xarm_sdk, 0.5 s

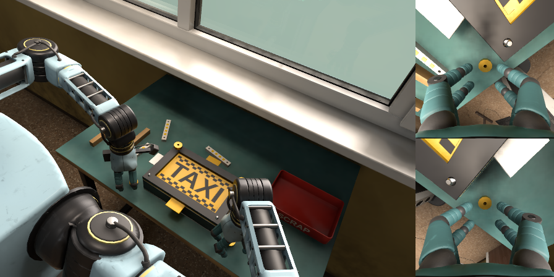R 326 -357 33, 0 0 -100, 71 -70 0, 40, tips 19 -28 131, 19 28 131, -19 27 131, -19 -27 131. L 315 -11 31, 0 0 -100, -69 -72 0, 40, tips 19 28 131, 19 -28 131, -19 -28 131, -19 28 131. Base. Camera -11 -420 731, 62 32 -72, 55 -83 10
right.set_servo_cartesian([326.3, -356.9, 33.0, -179.9, 0.2, 45.3])
right.set_gripper_position(303)
right.move_thumb(18.8, -28.1, 130.9)
right.move_index(18.6, 28.0, 130.9)
right.move_middle(-18.6, 27.3, 131.1)
right.move_ring(-18.6, -27.5, 130.9)
left.set_servo_cartesian([315.2, -10.8, 31.4, -179.8, 0.1, -43.9])
left.set_gripper_position(303)
left.move_thumb(18.9, 27.8, 130.8)
left.move_index(18.6, -28.2, 130.7)
left.move_middle(-18.6, -27.7, 131.0)
left.move_ring(-18.6, 27.7, 131.0)
base.move(0.0, 0.0, 0.0)

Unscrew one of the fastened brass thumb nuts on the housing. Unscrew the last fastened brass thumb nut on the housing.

right.set_servo_cartesian([343.4, -351.0, 106.5, -180.0, 0.0, 19.2])
right.set_gripper_position(300)
right.move_thumb(18.8, -28.7, 130.8)
right.move_index(18.6, 27.7, 130.9)
right.move_middle(-18.6, 27.6, 131.2)
right.move_ring(-18.6, -27.9, 131.0)
left.set_servo_cartesian([343.6, -18.6, 105.9, -180.0, 0.3, -60.5])
left.set_gripper_position(305)
left.move_thumb(19.0, 27.7, 130.9)
left.move_index(18.6, -28.3, 130.6)
left.move_middle(-18.6, -27.4, 131.2)
left.move_ring(-18.6, 27.3, 131.2)
